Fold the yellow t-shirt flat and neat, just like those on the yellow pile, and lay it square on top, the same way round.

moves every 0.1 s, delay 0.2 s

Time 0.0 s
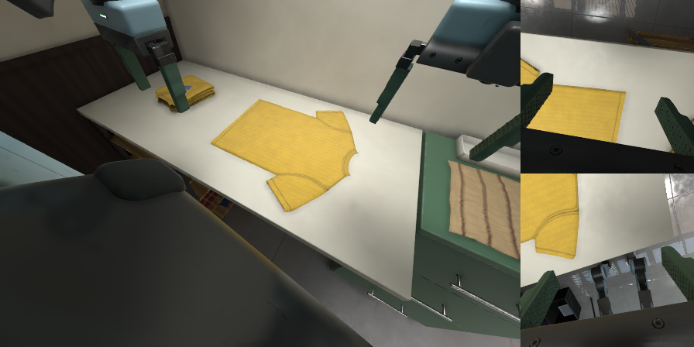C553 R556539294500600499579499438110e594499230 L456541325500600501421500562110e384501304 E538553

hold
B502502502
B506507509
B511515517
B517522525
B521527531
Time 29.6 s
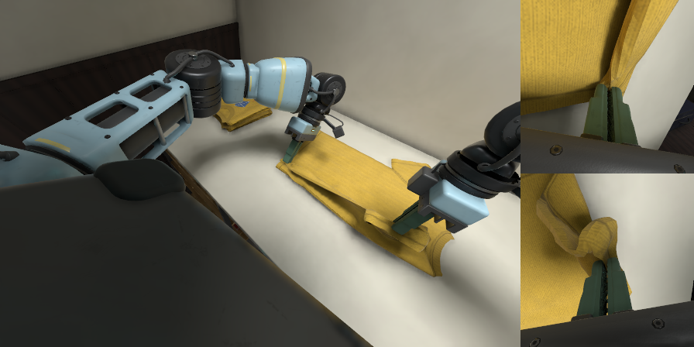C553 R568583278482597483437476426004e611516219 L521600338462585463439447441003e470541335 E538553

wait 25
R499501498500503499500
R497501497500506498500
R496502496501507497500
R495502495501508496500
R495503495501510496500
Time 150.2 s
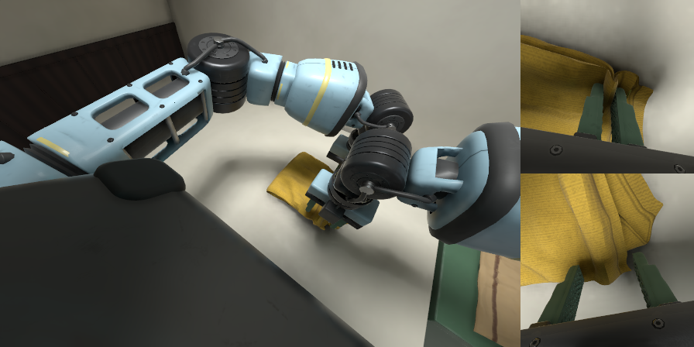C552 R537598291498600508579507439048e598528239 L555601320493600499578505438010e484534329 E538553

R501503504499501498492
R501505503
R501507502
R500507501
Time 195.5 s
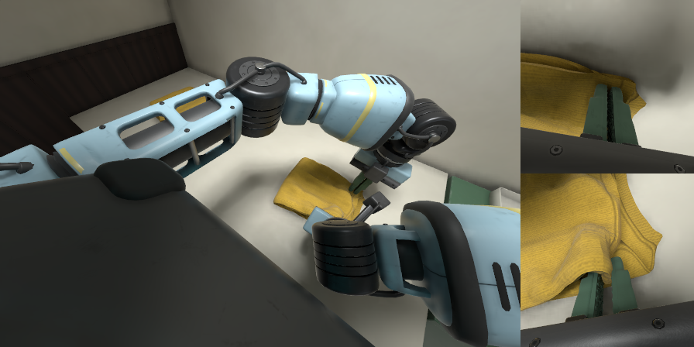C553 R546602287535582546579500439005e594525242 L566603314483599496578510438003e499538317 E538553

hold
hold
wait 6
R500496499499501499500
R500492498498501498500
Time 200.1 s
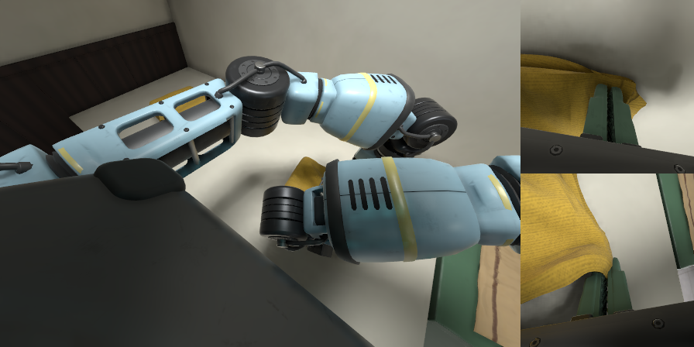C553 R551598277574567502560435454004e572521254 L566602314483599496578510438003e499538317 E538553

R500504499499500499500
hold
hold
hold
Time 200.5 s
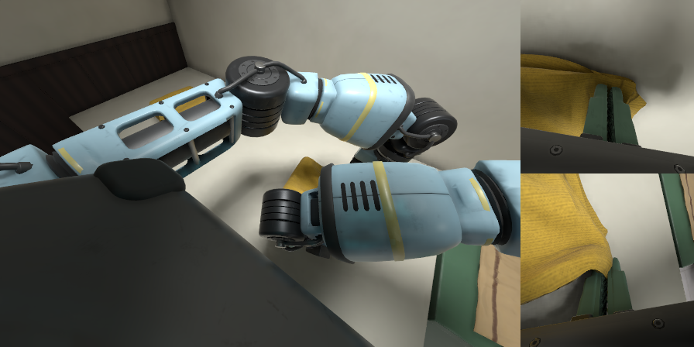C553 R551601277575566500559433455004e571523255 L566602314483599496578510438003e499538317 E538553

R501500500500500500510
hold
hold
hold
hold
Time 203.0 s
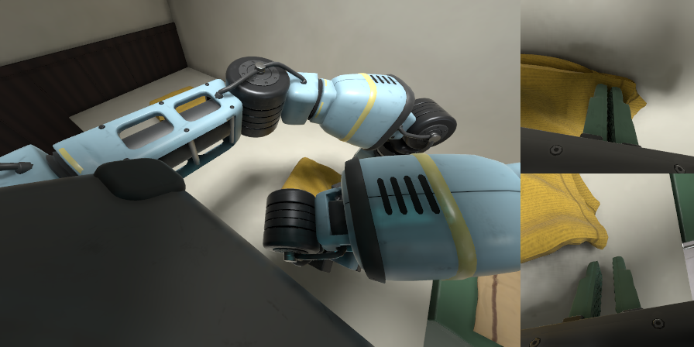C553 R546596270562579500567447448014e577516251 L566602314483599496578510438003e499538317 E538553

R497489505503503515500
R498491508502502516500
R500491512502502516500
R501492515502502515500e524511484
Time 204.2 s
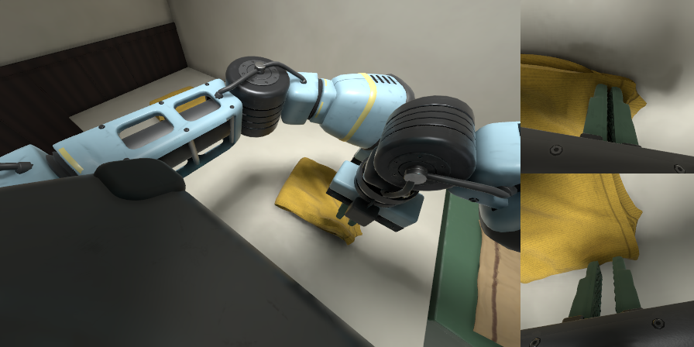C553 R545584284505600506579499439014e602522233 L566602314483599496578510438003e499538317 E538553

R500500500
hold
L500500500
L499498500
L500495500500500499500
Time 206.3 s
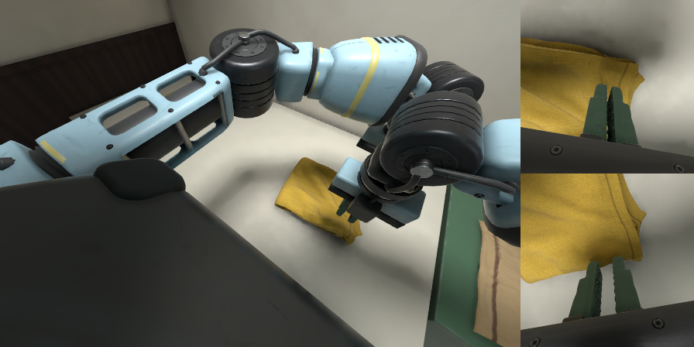C553 R545584285504600506579500439014e602523233 L565587315488599496578507438003e495530320 E538553

L487489508501489498500
L481488513502487498500
L475488516502487498500
L469489519501488498500
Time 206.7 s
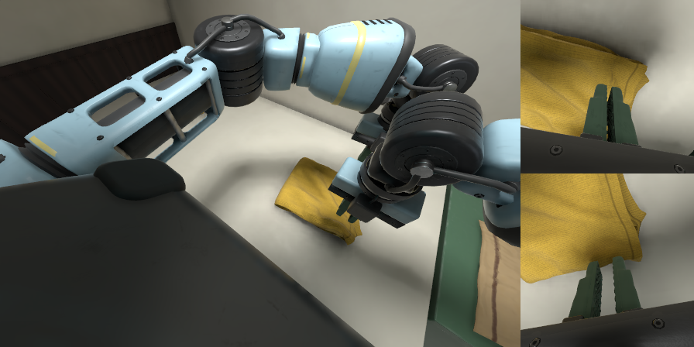C553 R545584285504600506579500439014e602523233 L561583318492600496586505450003e490527323 E538553

L465489522501487498500
L462489523501487499500
L460490524501487499500
L458492525502487498500
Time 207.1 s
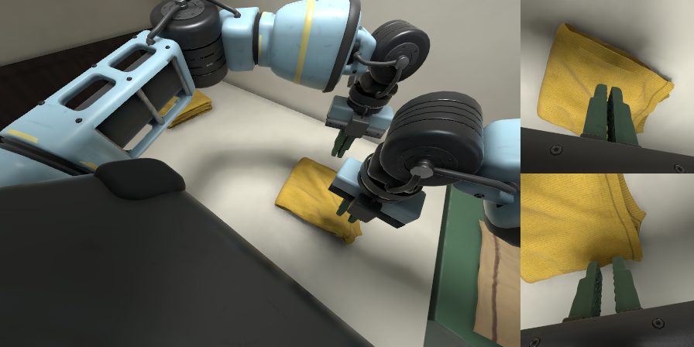C553 R545584285504600506579500439014e602523233 L547578326496600497595503468003e475524332 E538553

L457494526502488498500e454494509
L457496525501487499500
L458498523501486499500
L459499523501485499500
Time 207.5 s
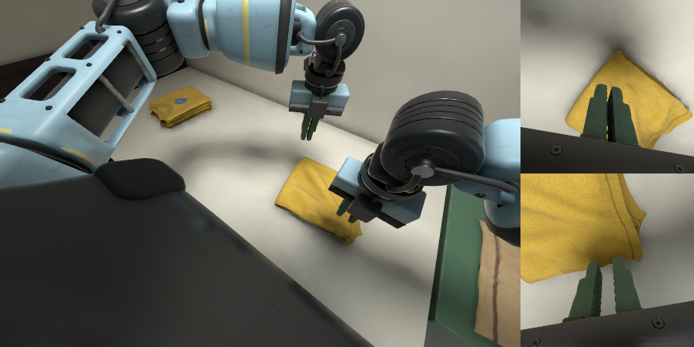C553 R545583285504600506579500439014e602522233 L528574338499600499599501487003e454521337 E538553

L457500523500484500500
L456500522500483501500
L455500522500483501500e461503495
L454500522500483501500e461504493
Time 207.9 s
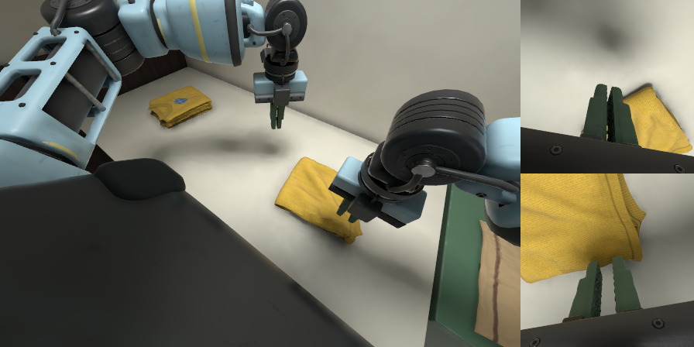C553 R545583285504600506579500439014e602522233 L509574348501600500599499512003e435522338 E538553

L453501522500484500500e462504491
L452502522500484500500
L453501522500485500500
L453501522500485501500
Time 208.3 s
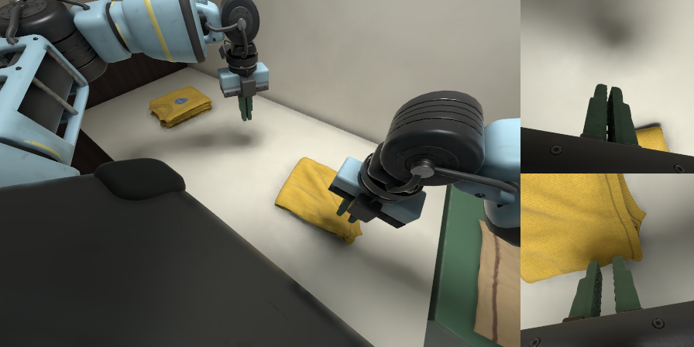C553 R545584285504600506579500439014e602522233 L489574357501600500593499536003e417524335 E538553

L454501521500486501500
L456502520500487500500
L457502519500488500500
L459502518500488501500
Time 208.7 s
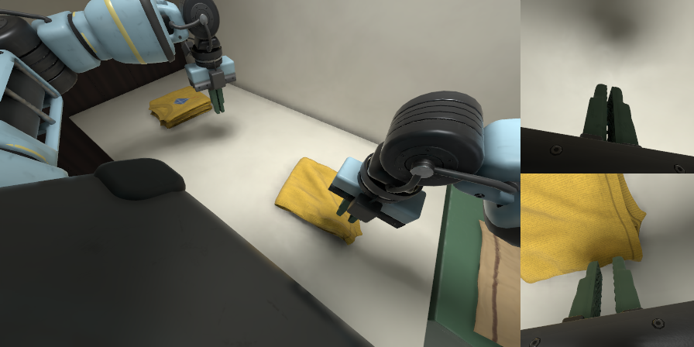C553 R545584285504600506579500439014e602522233 L468575367501600500583500556003e403529330 E538553

L461502518500489501500
L463502516500490500500
L466502515501491500500
L475502511501493501500
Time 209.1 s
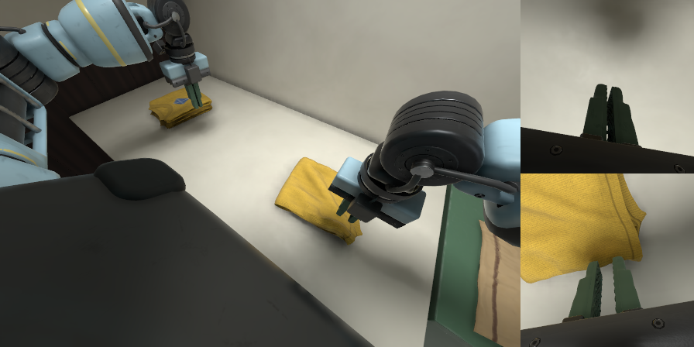C553 R545584285504600506579500439014e602522233 L450576375500600499572500570003e394532325 E538553

L489501505
hold
L501500500500500500500
hold
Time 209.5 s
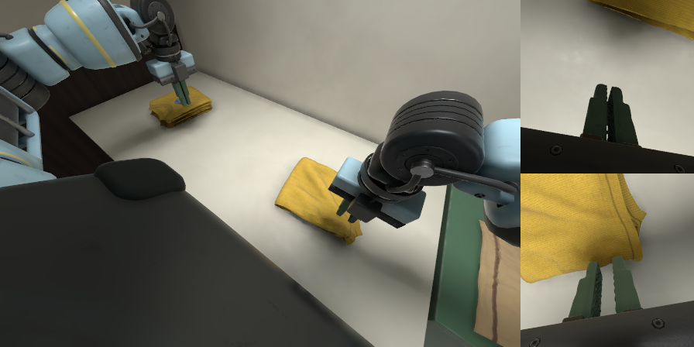C553 R545584285504600506579500439014e602522233 L441577379500600500566500576003e390534322 E538553

B497502497
B488507490
B476514480
B465521470
B456527462
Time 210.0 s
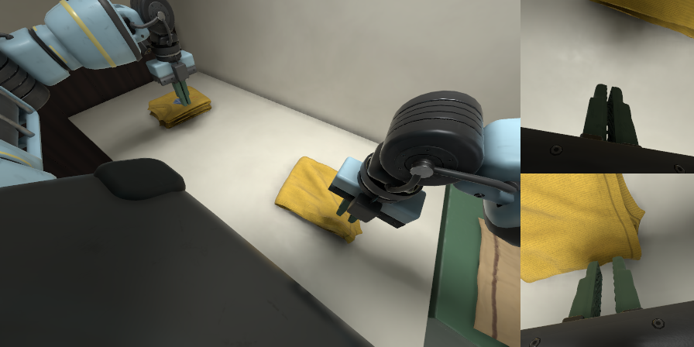C553 R545584285504600506579501439014e601522232 L441577378500600500565500576003e389533322 E538553

B451530457
B450531456
B453530458
B459526464
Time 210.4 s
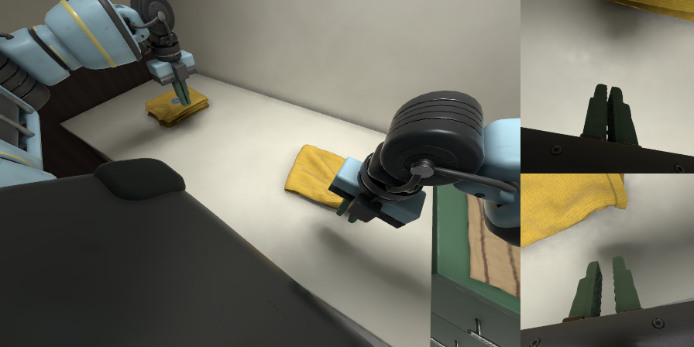C553 R545584285504600506579500439014e602522233 L441577378500600500566500576003e390534322 E538553

B467520471
B477513480
B490506491
B498501495
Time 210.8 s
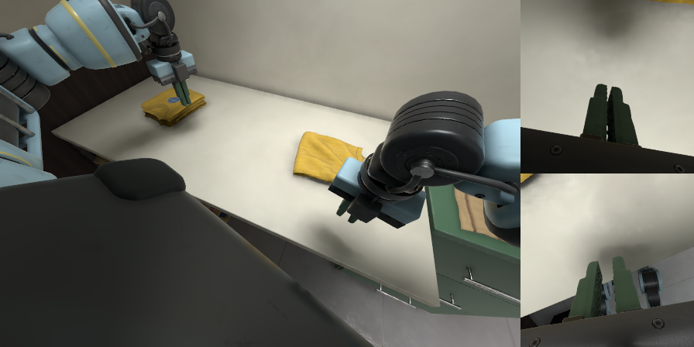C552 R546584285504600506579500439014e603523233 L442577379500600500566500576003e391534323 E538553

B500500489
B498502478
B495505468
B493506459
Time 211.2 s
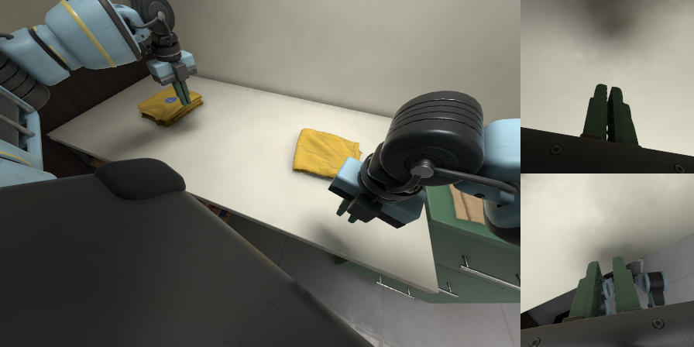C553 R545584285504600506579500439014e602522233 L441577378500600500566500576003e390534322 E538553

B491507451
B491508444
B490509437
B489510431
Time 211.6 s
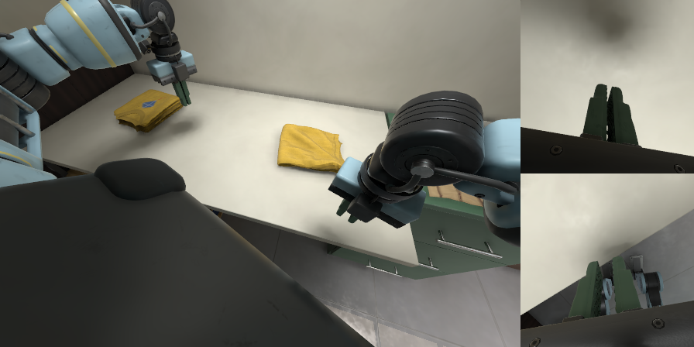C553 R545584285504600506579500439014e602522233 L441577378500600500566500576003e390534322 E538553

B489510427
B489511424
L500500500 B488511422
B488511420
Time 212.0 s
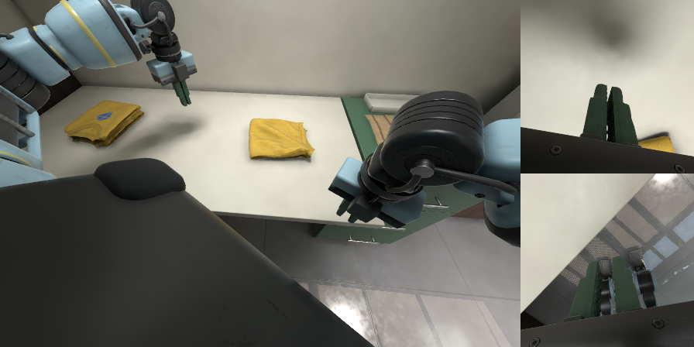C553 R545584285504600506579500439014e603522233 L441577378500600500566500576003e390534323 E538553

B488511421
B488511424
B489511426
B490510430
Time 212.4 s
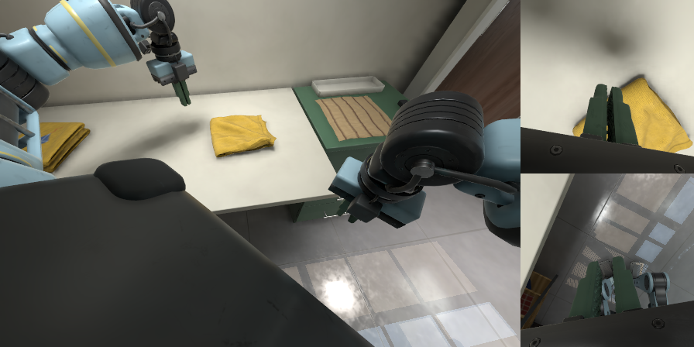C552 R545584285504600506579501439014e602522233 L441577378500600500566500576003e390534323 E538553

B490509434
B491508441
B492507449
B493506457
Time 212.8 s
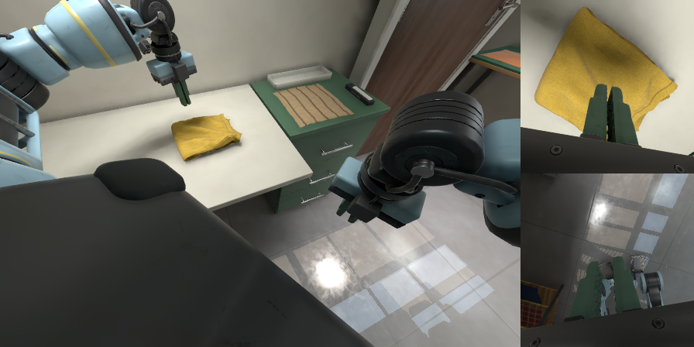C553 R545584285504600506579501439014e602522233 L441577378500600500566500576003e390534322 E538553

B494505465
B496503475
B498502484
hold
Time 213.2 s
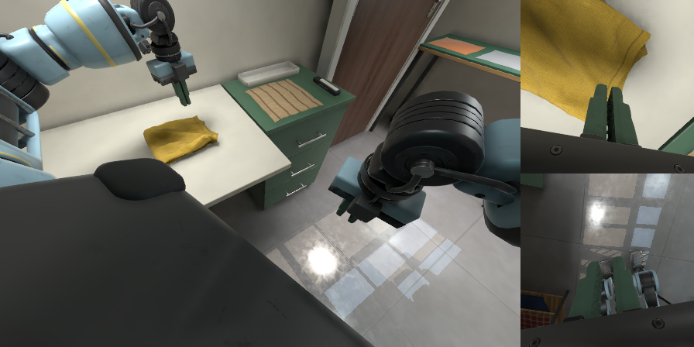C553 R545584285504600506579501439014e602522233 L441577378500600500566500576003e390534322 E538553

B499500499
B498500500
B498501499
B497502499
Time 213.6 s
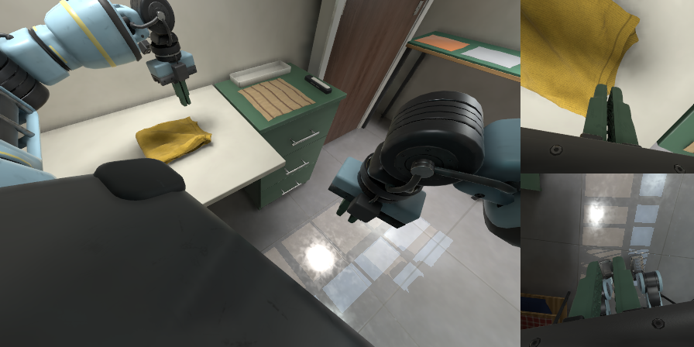C553 R545584285504600506579500439014e602522233 L441577378500600500566500576003e390534322 E538553

B495502498
B494503498
B494503497
B493503497
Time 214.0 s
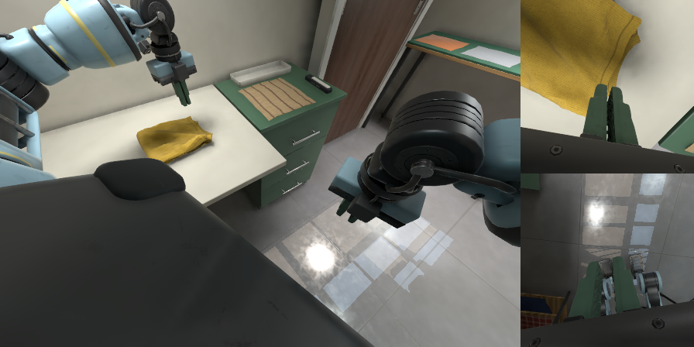C553 R545584285504600506579500439014e602522233 L441577378500600500566500576003e390534322 E538553

B493504497
B492504497
B491504497
B491504496
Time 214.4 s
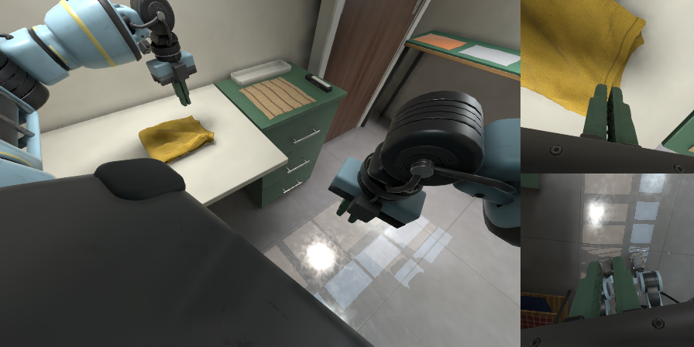C553 R545584285504600506579500439014e602522233 L441577378500600500566500576003e390534322 E538553

B491504496
B491505496
B491505496
B491504496
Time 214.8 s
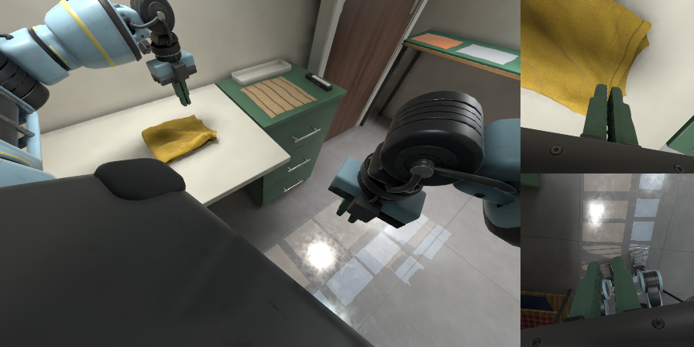C553 R545584285504600506579500439014e602522233 L441577378500600500566500576003e390534322 E538553

B491504497
B491504497
B491504497
B492504497
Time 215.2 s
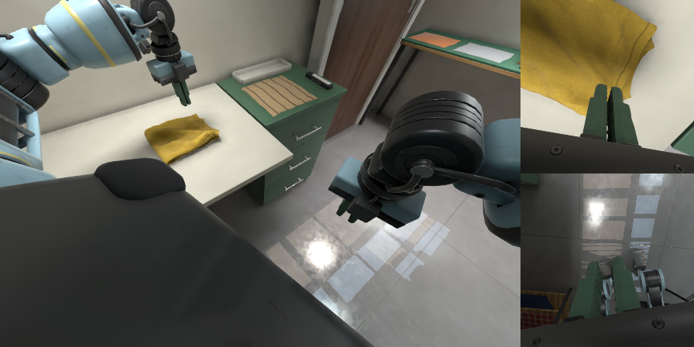C553 R545584285504600506579500439014e602522233 L441577378500600500566500576003e390534322 E538553

B492504497
B493504497
B494503497
B495502498
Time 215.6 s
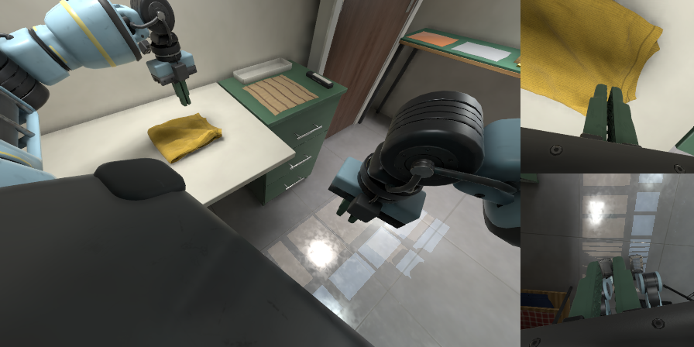C553 R545584285504600506579500439014e602522233 L441577378500600500566500576003e390534322 E538553

B495502498
B496502498
hold
B499501500
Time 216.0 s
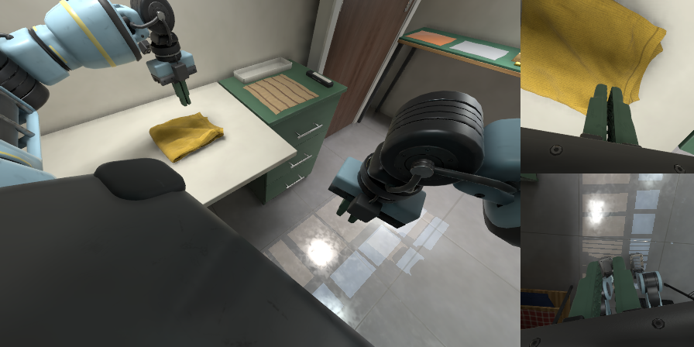C553 R545584285504600506579500439014e602522233 L441577378500600500566500576003e390534322 E538553

hold
hold
hold
hold
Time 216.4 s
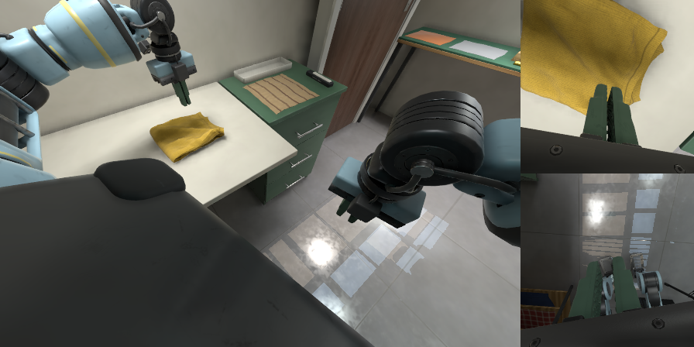C553 R545584285504600506579500439014e602522233 L441577378500600500566500576003e390534322 E538553

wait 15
E501498
E507487
E515472
E519465
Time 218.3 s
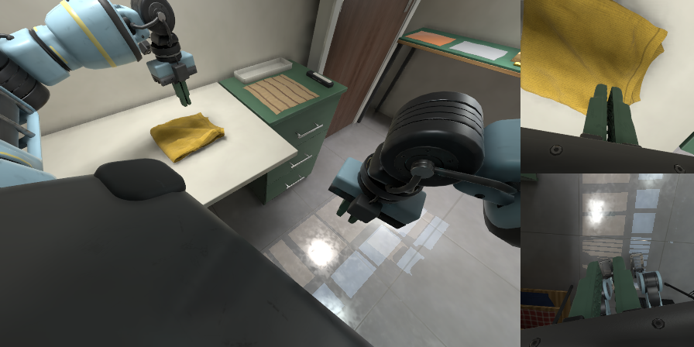C552 R545584285504600506579500439014e602523233 L442577379500600500566500575003e390534323 E538553

E514473
hold
hold
hold
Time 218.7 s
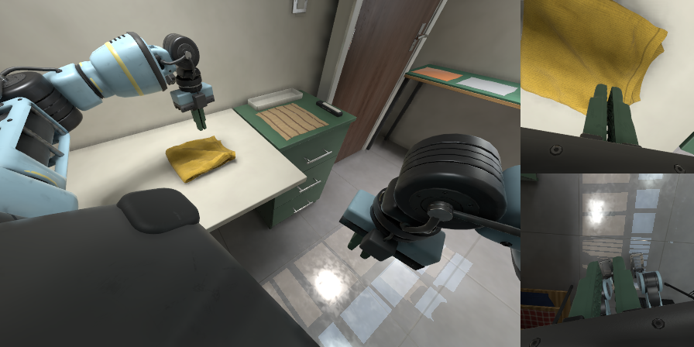C545 R549586280505600506575500434014e602525224 L451579380500600500570500571003e396536328 E542546

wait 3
E498500
E487501
E467502
E440503
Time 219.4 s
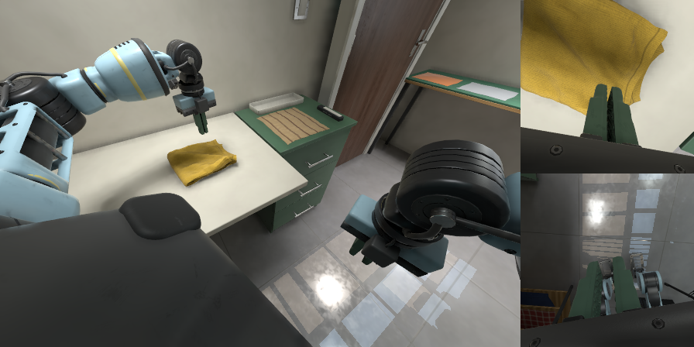C544 R549587280505600506575500434014e602525224 L451579380500600500570500571003e396536327 E542545

E413503
E388504
E366505
E349506
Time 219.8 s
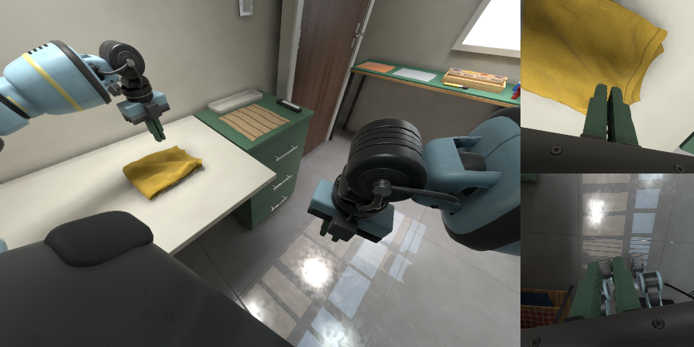C545 R533586291503600507590500456014e600525252 L412579361500600500549500587003e374536296 E526546

E336507
E329507
E328507
E333507
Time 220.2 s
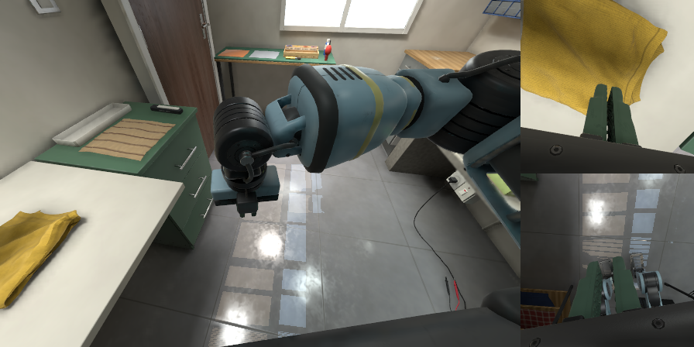C547 R488586298498600507598500521014e564525308 L349579279500600500485500599003e359536204 E488547

E343506
E358506
E378505
E402504
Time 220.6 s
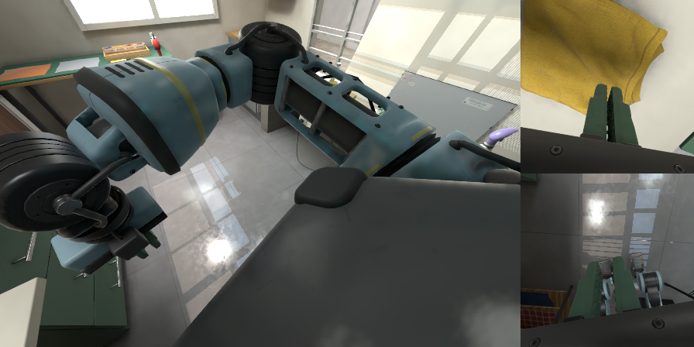C548 R445585273494600504559500581014e496524331 L354578166500600500423500564003e411535116 E446549

E429503
E458502
hold
hold
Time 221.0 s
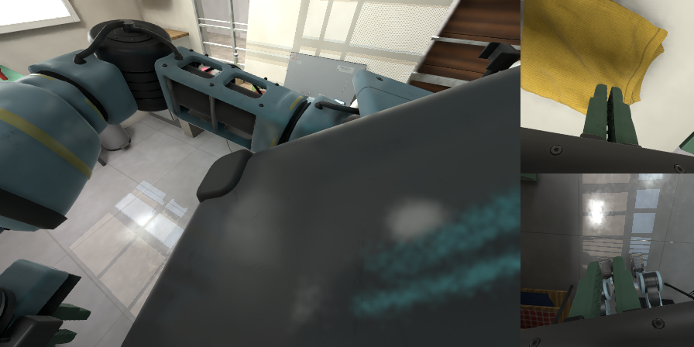C549 R432585246493600501521500598014e455524320 L393578112500600500404500527003e465535090 E422550

hold
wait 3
E501500
E510499
E529498
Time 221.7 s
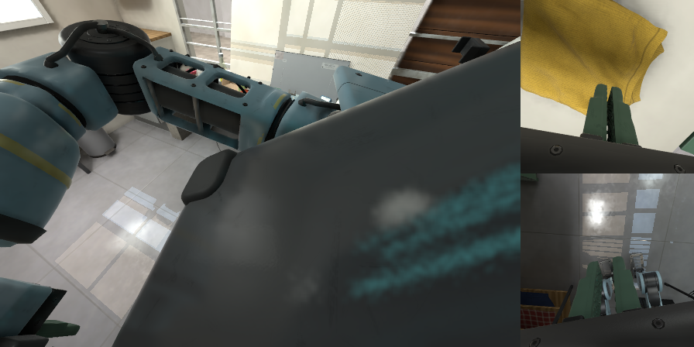C550 R432585244493600501517500599014e451523318 L398578108500600500403500523003e471535089 E420550

E554498
E582497
E608496
E630494
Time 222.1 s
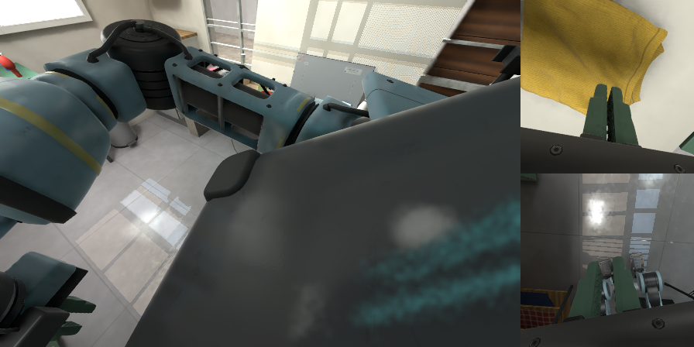C549 R434585253493600502531500595014e464524324 L381578124500600500407500536003e451535094 E428550

E648494
E662493
E670493
E673493
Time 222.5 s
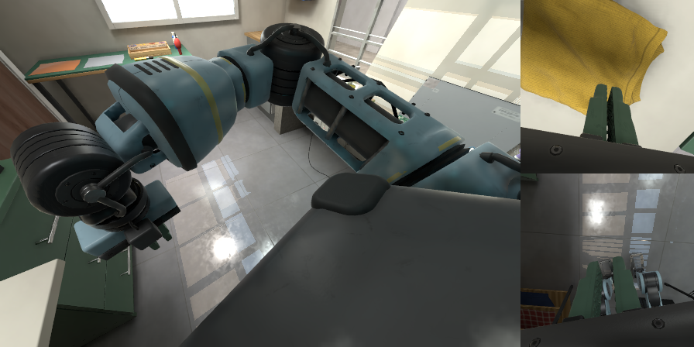C548 R458585285495600505577500563014e521524329 L343578205500600500441500581003e386535142 E461548

E669493
E660493
E645494
E626495
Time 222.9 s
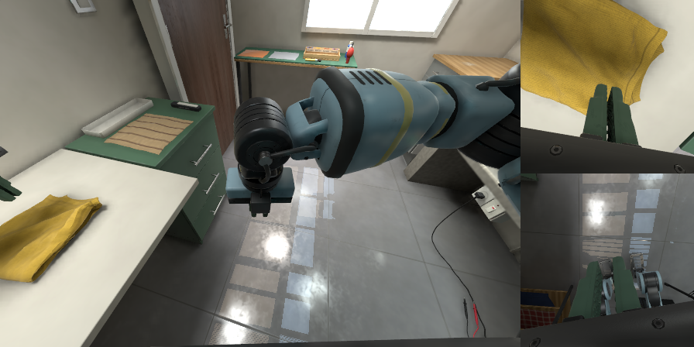C546 R507586299500600507600500493014e584525288 L369579318500600500512500599003e358536243 E504547

E603496
E577497
E548498
hold
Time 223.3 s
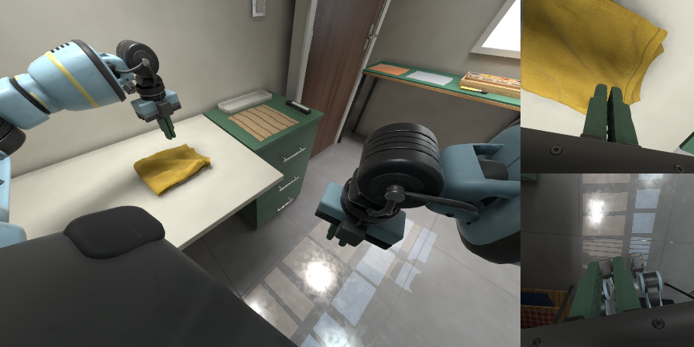C545 R543586285504600506582500443014e602525236 L434579373500600500562500579003e386536315 E535545

hold
hold
hold
hold
